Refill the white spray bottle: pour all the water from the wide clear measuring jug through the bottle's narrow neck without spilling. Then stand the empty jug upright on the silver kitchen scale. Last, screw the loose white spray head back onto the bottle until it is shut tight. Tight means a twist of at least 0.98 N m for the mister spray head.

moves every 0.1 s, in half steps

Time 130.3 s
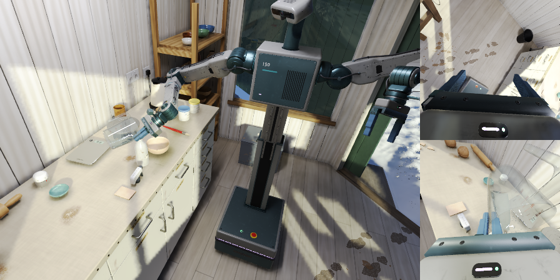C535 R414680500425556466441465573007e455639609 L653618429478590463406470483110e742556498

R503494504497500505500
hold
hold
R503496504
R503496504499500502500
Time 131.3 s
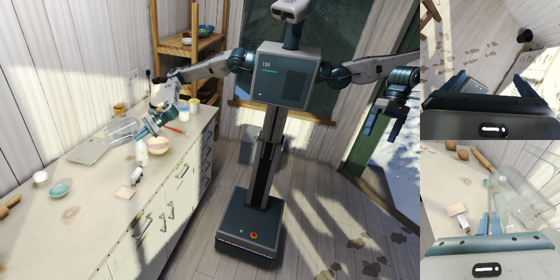C535 R414680501423554465442465573007e455639610 L653618429478590463406470483110e741556498

R503496504496500505500
R503494504496500505500
R503494504495500506500
R505494504495500506500
R505494504495500506500
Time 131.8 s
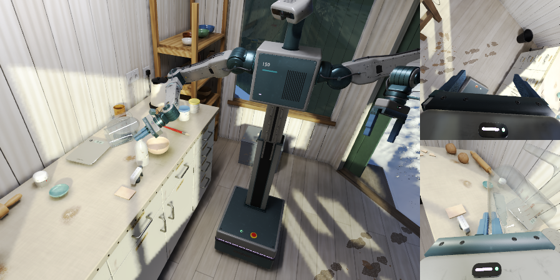C535 R414680501422551464443465574006e456640610 L653618429478590463406470483110e741556498

R505494504495500506500
R505494504495500506500
R505494504495500506500
R505494504495500506500
R505494504495500506500
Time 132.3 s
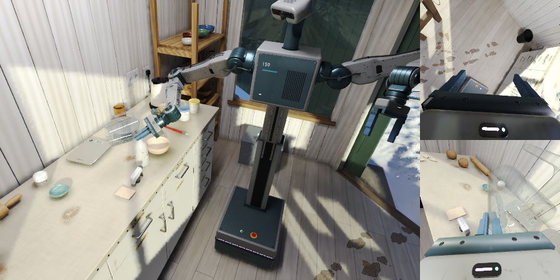C535 R415679501420547462444466575006e456640611 L653618429478590463406470483110e741556498

R505494504495500506500
R505494504494500508500
R505494504494500508500
R505494504494500508500
R505494504494500508500
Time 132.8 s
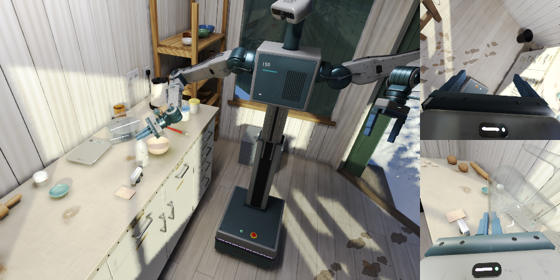C535 R416679502418542461446466577006e458642613 L653618429478590463406470483110e741556498

R505494504494500508500
R504494506493500510500
R504494506493500510500
R504494506493500510500
R506494505491500509500
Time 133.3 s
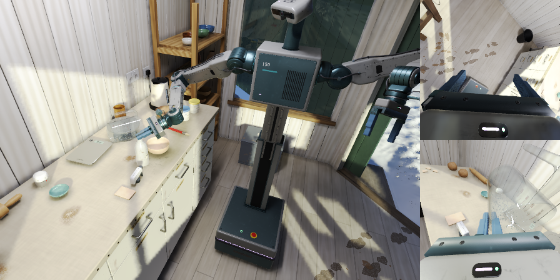C535 R416679502416535459448466578006e460645614 L653618429478590463406470483110e741556498

R506494505491500509500
R506494505491500509500
R505494504494500508500
hold
hold
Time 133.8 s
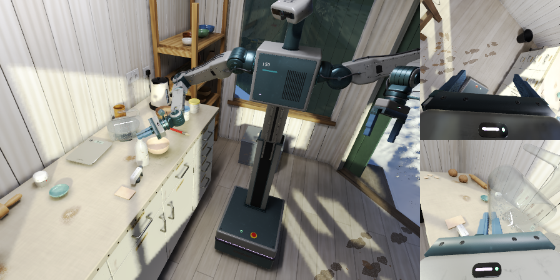C535 R417678503414529458449467580006e463647615 L653618429478590463406470483110e741556498

hold
hold
hold
hold
hold
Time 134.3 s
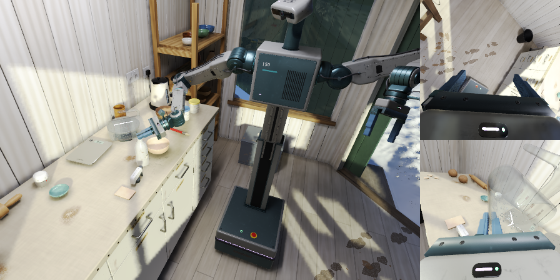C535 R417678503414529458449467580006e463648615 L653618429478590463406470483110e741556498

hold
hold
hold
hold
R495494496510500487500
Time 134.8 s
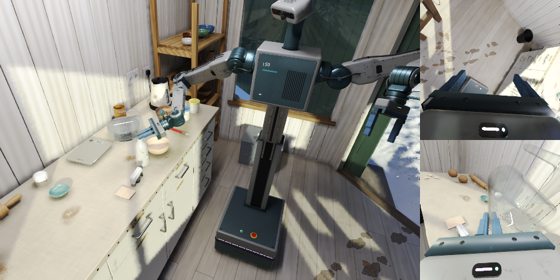C535 R417678503414529458449467580006e463648615 L653618429478590463406470483110e741556498

R491490491524500474500
R484488488536502462500
R479488488541504455500
R475488488545504455500
R471484491545502455500
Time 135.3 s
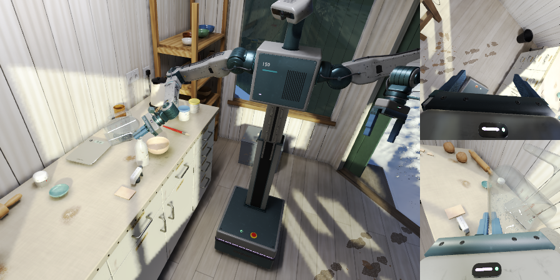C535 R413677500424556468443464574006e453637608 L653618429478590463406470483110e741556498

R464484492547494460500
R450482494548486468500
R428484499550476479500
R405488504551470491500
R382492515551462500500
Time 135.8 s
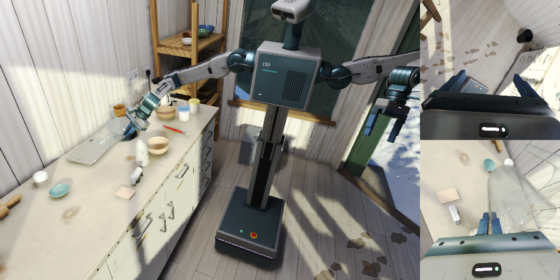C535 R404675499440578484430458557006e451640596 L653618429478590463406470483110e742556498

R366494527552458507500
R358496539555454510500
R357498550556454513500
R364500558557452509500
R372504566557452507500
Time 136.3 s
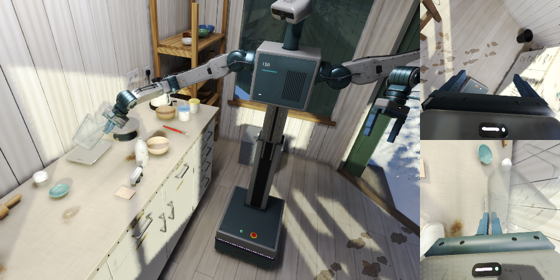C535 R375675506441581496420442512006e449642588 L653618429478590463406470483110e742556498

R380508572556450502500
R386512577557450500500
R397516582557448496500
R407522584557448492500
R417526587556446489500
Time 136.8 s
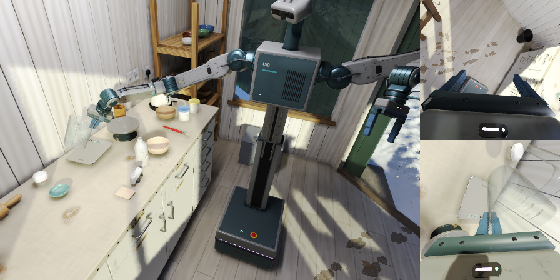C535 R355678519443582506421447468006e448641581 L653618429478590463406470483110e742556498

R427532589555446486500
R439538588552444483500
R451542585551446480500
R463550578544450481500
R474554565537458482500
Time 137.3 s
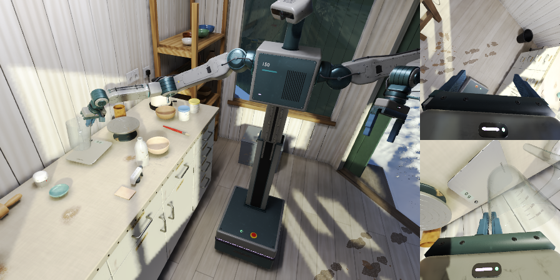C535 R341687537451585517438479424006e447640574 L653618430478590463406470483110e742556498

R486558549527468486500
R494558532518478491500
R500552518509486495500
R502540510
R502522505
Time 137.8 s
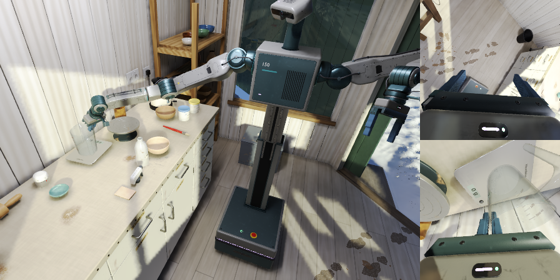C535 R339698543454586520450493414006e447641569 L653618429478590463406470483110e742556498

R504508502501500498530
hold
hold
R502500501500500500500
hold
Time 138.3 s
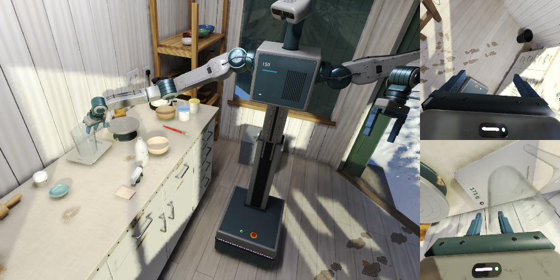C535 R339700544455587520450494414036e447641567 L653618429478590463406470483110e742556498

hold
hold
hold
hold
hold
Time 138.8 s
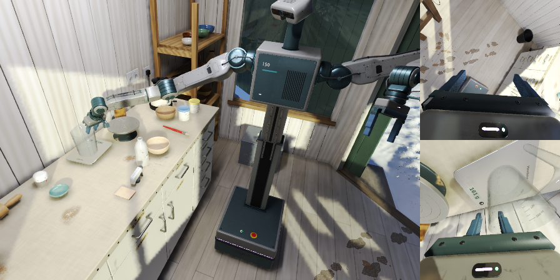C535 R339700544454587520450494414036e447641567 L653618430478590463406470483110e742556498

hold
hold
hold
hold
hold
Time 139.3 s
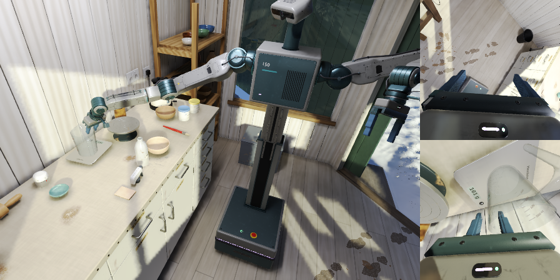C535 R339700544454587520450494414036e447641567 L653618429478590463406470483110e742556498

hold
hold
R504496502
hold
hold
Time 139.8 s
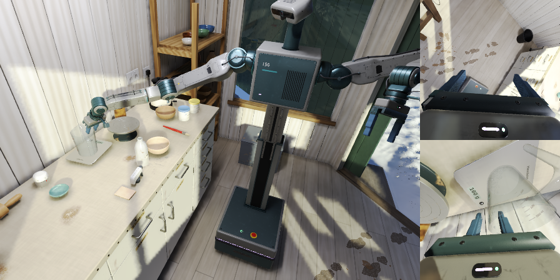C535 R339700544454587520450494414036e447641567 L653618429478590463406470483110e742556498

hold
hold
R517462497
R533430487497502501503
R551410471496506500500
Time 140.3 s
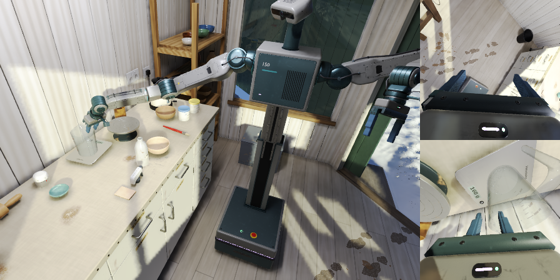C535 R340696543454587520450493414036e447641571 L653618429478590463406470483110e742556498

R565412456489512499506
R576426437484522497500
R581442421479530497510
R587464409474540494500
R591484401470548493503
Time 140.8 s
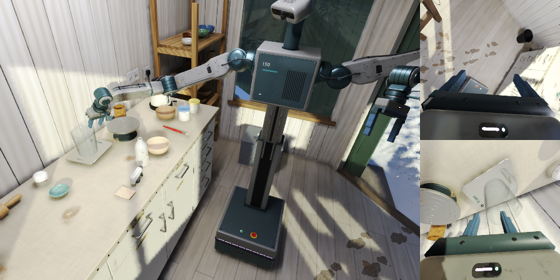C535 R354683531457589518438485423046e447640578 L654618430478590463406470483110e742556498

R594506399469556490500
R598524400471560486500
R602542402473562483500
R606552406475562482500
R610560408480562482500
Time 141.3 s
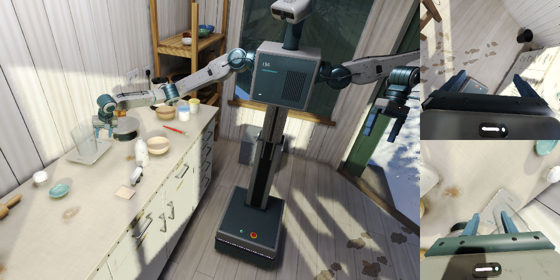C535 R372688511472595514412480456049e451648567 L653618429478590463406470483110e742556498

R613564410483562481500
R618562410487562481500
R620558410490562480500
R624552410494562480500
R628546412496560480500
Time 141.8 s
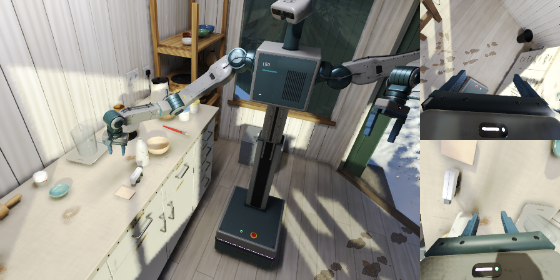C535 R394701492490599513401490498049e459658553 L653618429478590463406470483110e742556498

R629538413498560481500
R624532419501556483500
R593520440501542487500
hold
hold
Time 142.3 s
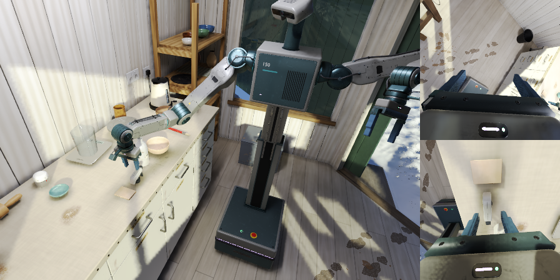C535 R415707477504599514405500531049e467664541 L654618429478590463406470483110e742556498

hold
hold
hold
hold
hold
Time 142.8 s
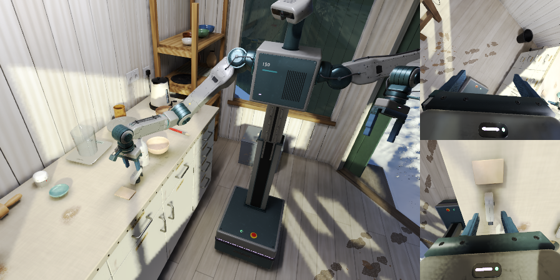C535 R415707477505599514405500532049e467664541 L653618430478590463406470483110e742557498

R502498501
hold
hold
hold
R502530505508502497495
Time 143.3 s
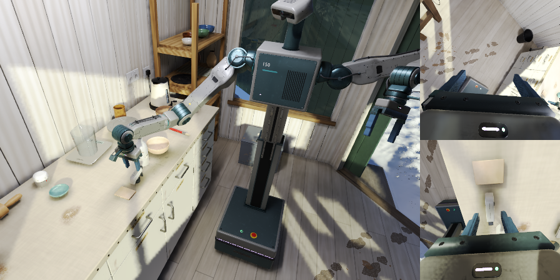C535 R415707477505599514405500532049e467664541 L654618429478590463406470483110e742556498

R504560511519504493493
R507578514521504492500
R508576515520502494500
R508564515
R508552515507500499500
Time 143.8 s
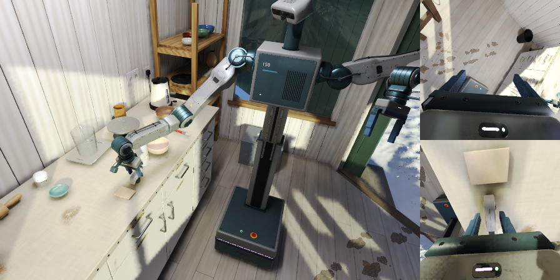C535 R416720479509596525406500534042e471664534 L653618429478590463406470483110e742556498

R505534513
hold
hold
R501500503500500500460
R501498503500500500460
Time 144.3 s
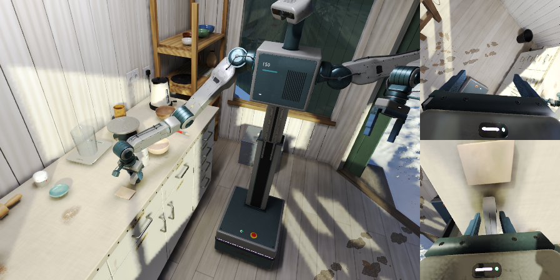C535 R417725480510596526406500534042e471664533 L654618430478590463406470483110e742557498

R501498503500500500460
R501496503
R501496503500500500472
hold
hold
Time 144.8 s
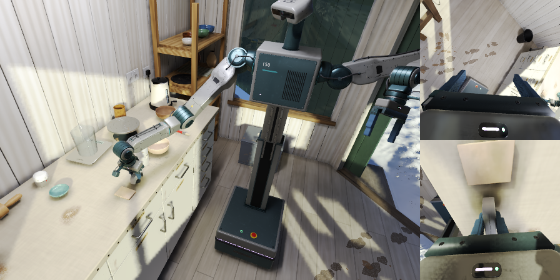C535 R417725480510596526406500534023e471665534 L654618429478590463406470483110e742557498

hold
hold
hold
R495464506497498501500
R488432512494492499500
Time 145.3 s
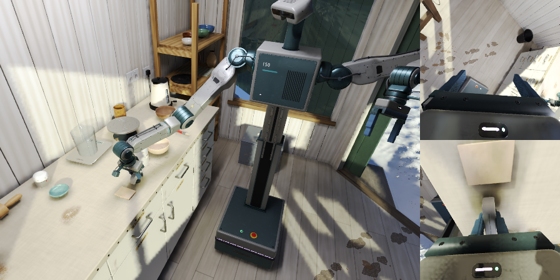C535 R417724480510596526406500534023e471665534 L653618429478590463406470483110e742556498

R469406528487478500500
R455398545480464500500
R449396558476450500500
R451394561475442501500
R461394559477434502500
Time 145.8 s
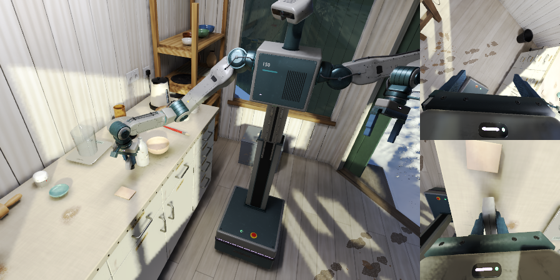C535 R409705488504599516401502510023e463662550 L653618429478590463406470483110e742557498

R474392556480428504500
R490394550482422505500
R505394546487420505500
R519402544491420505500
R530408545494420504500
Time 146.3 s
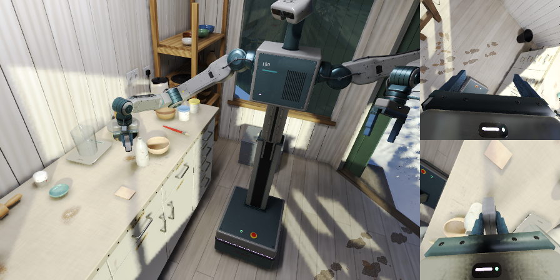C535 R406685497495600504408497460023e454653571 L653618429478590463406470483110e742556498

R534424549497422505500
R534438554502422505500
R537456557505426504500
R535472561507428503500
R527496566511436505500
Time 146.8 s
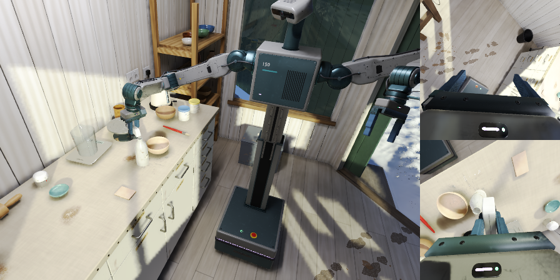C535 R413674507490600501440495420023e447636591 L653618430478590463406470483110e742556498

R516518569513444506500
R509526562511456505500
R505520540507472503500
hold
R504502506
